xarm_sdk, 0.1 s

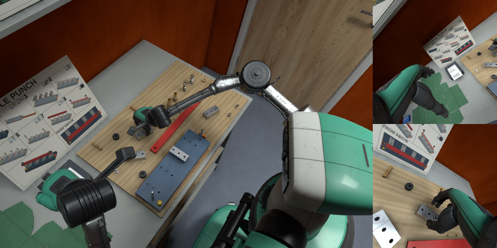R 631 -36 904, 0 -1 -100, 94 -34 0, 41, tips 15 19 125, 24 74 125, 6 75 125, -10 40 66, -21 38 59. L 492 338 1220, 0 0 -100, -100 0 0, 96, tips 15 12 123, 21 -106 124, 4 -106 125, -13 -107 122, -28 -104 102. Base. Camera 228 393 1813, 25 -50 -83, -83 -55 8
right.set_servo_cartesian([631.0, -36.4, 904.2, 179.9, 0.6, 70.1])
right.set_gripper_position(362)
right.move_thumb(15.3, 18.7, 124.5)
right.move_index(23.9, 74.4, 125.4)
right.move_middle(6.1, 74.7, 125.5)
right.move_ring(-9.8, 40.2, 66.2)
right.move_little(-21.3, 38.5, 59.3)
left.set_servo_cartesian([491.7, 338.3, 1220.5, 180.0, -0.1, -90.1])
left.set_gripper_position(850)
left.move_thumb(15.1, 12.0, 123.1)
left.move_index(21.1, -105.7, 124.2)
left.move_middle(4.0, -106.2, 125.3)
left.move_ring(-12.5, -106.9, 121.5)
left.move_little(-28.1, -104.4, 102.2)
base.move(0.0, 0.0, 0.0)

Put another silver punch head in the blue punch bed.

right.set_servo_cartesian([630.5, -35.7, 899.5, 179.8, 0.2, 70.0])
right.set_gripper_position(361)
right.move_thumb(15.4, 18.1, 124.5)
right.move_middle(6.0, 74.3, 125.4)
right.move_ring(-9.9, 40.2, 65.8)
right.move_little(-20.8, 38.6, 58.7)
left.set_servo_cartesian([491.2, 338.5, 1220.8, 180.0, -0.1, -90.1])
base.move(0.1, 0.1, 0.0)
